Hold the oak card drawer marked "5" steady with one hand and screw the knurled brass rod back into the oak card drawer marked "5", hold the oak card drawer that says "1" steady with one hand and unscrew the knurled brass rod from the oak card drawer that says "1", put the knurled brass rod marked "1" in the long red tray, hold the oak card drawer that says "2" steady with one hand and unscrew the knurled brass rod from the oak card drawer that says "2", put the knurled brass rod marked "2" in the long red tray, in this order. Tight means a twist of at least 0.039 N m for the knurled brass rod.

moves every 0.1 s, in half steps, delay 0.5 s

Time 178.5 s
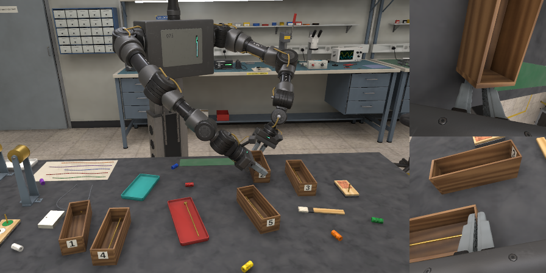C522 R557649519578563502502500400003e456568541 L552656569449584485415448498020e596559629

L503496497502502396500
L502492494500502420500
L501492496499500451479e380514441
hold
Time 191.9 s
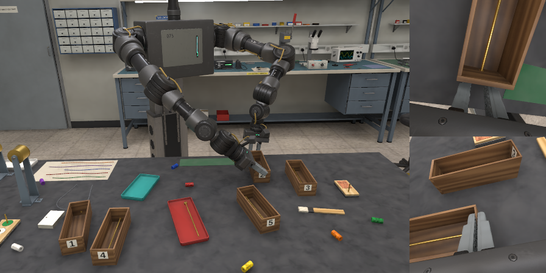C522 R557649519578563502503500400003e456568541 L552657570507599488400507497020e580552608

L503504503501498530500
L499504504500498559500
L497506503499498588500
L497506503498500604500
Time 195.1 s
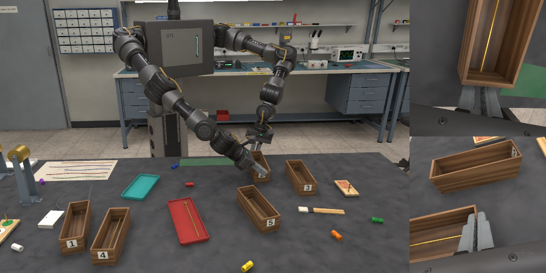C522 R557649519578563501502499400003e455568541 L551656569467593486406466498010e595555625

L502502501503500413500
L502502501504500396500
L503500499504502390500
L503496497502502396500
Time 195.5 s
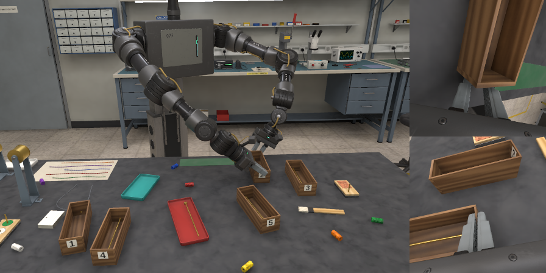C522 R557649519578563502502500400003e456568541 L552656569452586485413451497020e596558628

L504492495500502420500
L501492496499500449479
hold
L502502501500500500500
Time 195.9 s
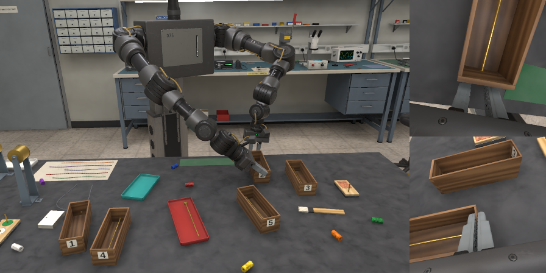C522 R557649519578563502503500400003e456568541 L552657570498599487400498497020e587552614

L501502503501500530500e565476525
L499504502500500559500
L499506504499498588500
L497504503497498606500
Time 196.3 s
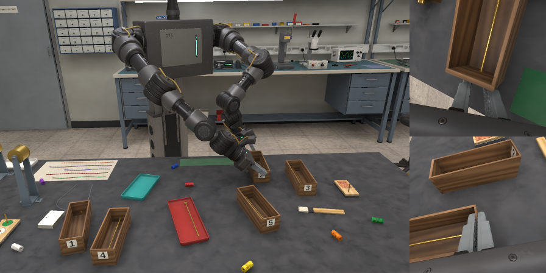C522 R556649519578563502502500400003e456568541 L552656569549586487413549498018e559556596

L497504503496500612500
L497502501494500603500
L499500502495500576500
L501498504497500547500
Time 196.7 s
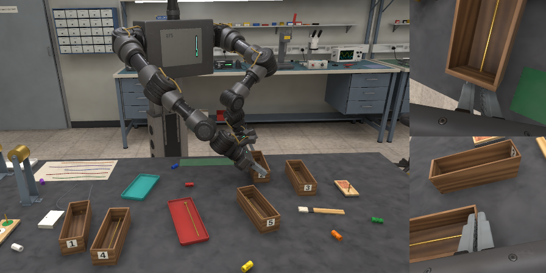C522 R556649519578562501502500400003e456568541 L552656569536593488407536498010e568553600

L499500504499500523500
hold
hold
L499500502
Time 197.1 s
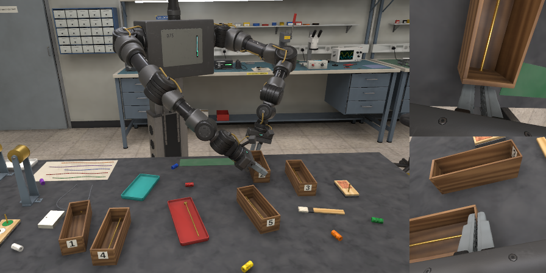C522 R557649519578563502502500400003e455568541 L552656570461591486408460497010e596557628

hold
L500500506501500498500
L500500513499500496500
L498502525500500479500e510480503
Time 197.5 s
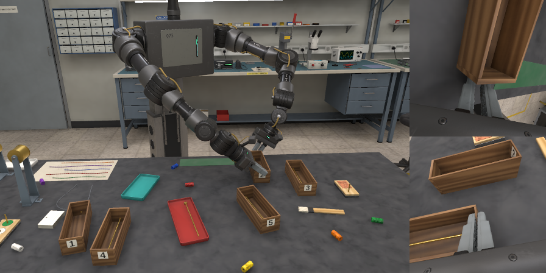C522 R557649519578563501502500400003e456568541 L552656570448584485415447498010e597559630

L499502535502500454500
L501502551503500438500
L499500561503500432500
L501498576502500442500
L499498594500502462500
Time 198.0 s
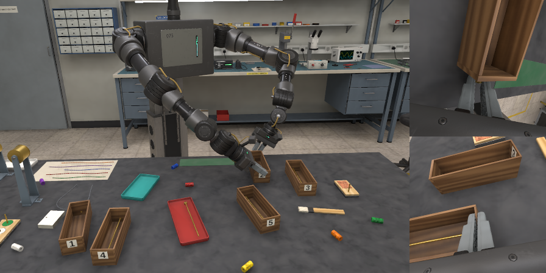C522 R557649519578563502502500400003e456568541 L551656571449585485415448498010e598559631

L499498609500502481500
L496500616501500492500e526508544
L497500606e525508548
L497502589e523508545
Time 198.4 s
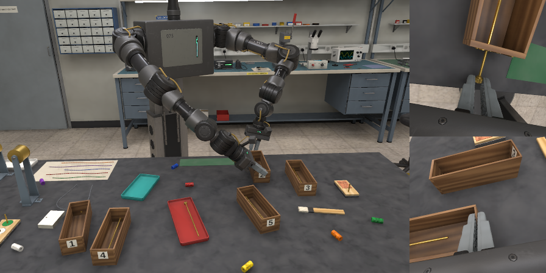C522 R557649519578563502503500400003e456568541 L551657582487598486401487497010e596553626

R500500500500500500520 L497502568
L498500546
L499492523
L499480508
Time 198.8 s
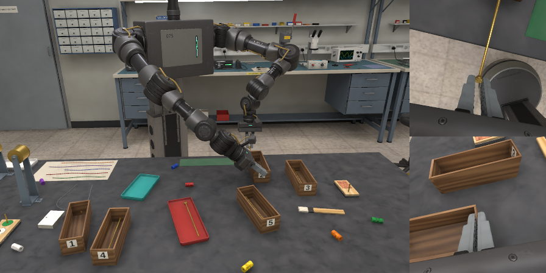C522 R557649519578563502503500400003e456568541 L551656600500599486400500498010e599553631

R496496499 L500456500
R485490500 L499426497
R471476499 L498410474500490500500
R458460499 L495412437502476501500e479414434
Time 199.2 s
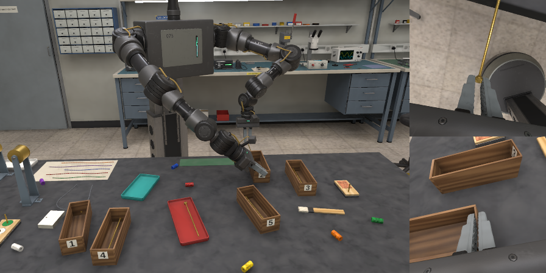C522 R557649519578563502503500400012e456568541 L551656615501599486400500497010e603555639

R448446500 L494428400504462501500e457418417
R441438506 L492446374504452499500
R433434525 L493460365503448499500
R425436552 L493464363500448500500
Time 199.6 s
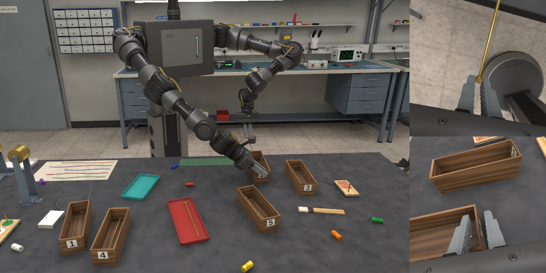C522 R555648519578563502503500400023e452566538 L551646615500599486400500497010e604545636

R416438574 L493466363498446499500
R412442585e419448470 L493466365498446499500
R417448581502500501540e429458479 L490468373497450497500
R427458571502498501540e442464486 L494470382497456497500
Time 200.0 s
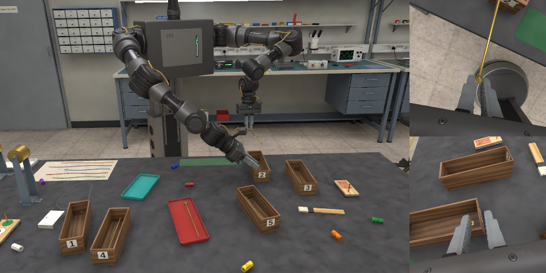C522 R546639519578563501502499400023e443557529 L550634599503599488403500475010e598534624

R447466554500498500540 L494476406497464497500
R464478539500498500540 L499484439498476499500
R482486524500500500540 L500490466498486499500
R493496510502500501540
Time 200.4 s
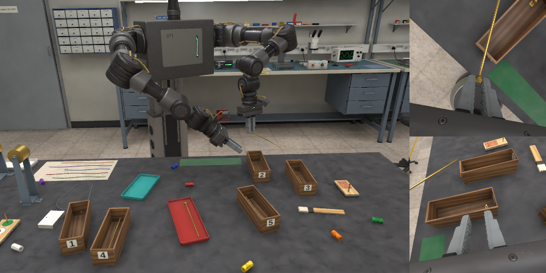C522 R528625533578563501502499400023e423544521 L549626569508599491421500438010e583528607

R499500504502500501536 L499500496
hold
hold
B500500499
